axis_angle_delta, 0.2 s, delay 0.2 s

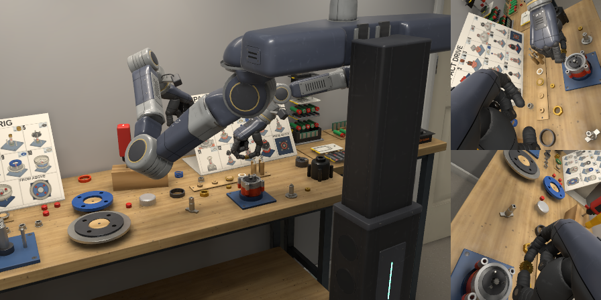R 448 -4 137, 0 4 -100, 26 97 3, 5, tips 18 33 106, 18 60 108, 6 45 65, -10 42 58, -22 41 52. L 490 195 275, 0 0 -100, -31 95 0, 16, tips 17 -25 106, 17 -69 107, 6 -44 75, -10 -40 66, -21 -39 59. Base. Camera -837 777 743, 82 -45 -36, -49 -87 -2

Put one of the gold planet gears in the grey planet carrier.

right position: 0.1 0.4 0.0; rotation: -0.96 0.25 0.08 0.3; gripper: 0.0; thumb: 0.0 0.2 -0.1; index: 0.1 -0.4 -0.2; middle: 0.0 0.0 0.0; ring: 0.0 0.0 0.0; little: 0.0 0.0 0.0
left position: 0.1 0.5 -0.2; rotation: -0.83 0.54 0.12 0.1; gripper: 1.6; thumb: 0.0 0.0 0.0; index: 0.0 0.0 0.0; middle: 0.0 0.0 0.0; ring: 0.0 0.0 0.0; little: 0.0 0.0 0.0
base: 0.4 2.8 -4.6
